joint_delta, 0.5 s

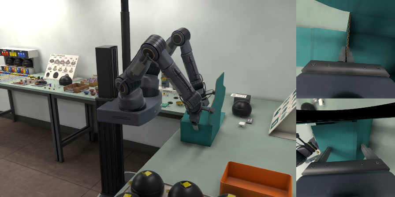R joints 25 40 13 109 26 36 -32, 441 -138 924, 7 69 -72, -6 -72 -69, 100. L joints -39 60 -36 115 -51 -8 66, 475 104 847, 37 -4 -93, -10 -100 0, 2. Torso joints 574. Base. Camera 600 -1501 1475, -30 91 -30, 95 31 -1

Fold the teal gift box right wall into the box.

R259474344510379446722496 L515500517490490519502498 B500500500
